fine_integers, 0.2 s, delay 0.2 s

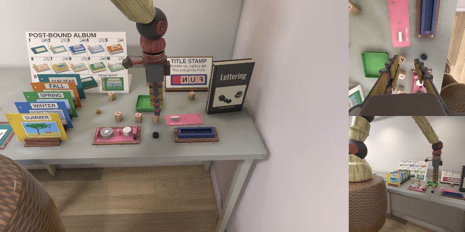R 540 -271 89, 1 0 -100, -92 -40 -1, 39. Base. Camera -5 -513 567, 71 23 -66, 32 -95 2
54001,-27078,8927,-26247,17185,-231,3938,0,0,0

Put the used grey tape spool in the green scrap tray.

47272,-18890,8863,-26070,17442,-46,6032,1,-2,-1
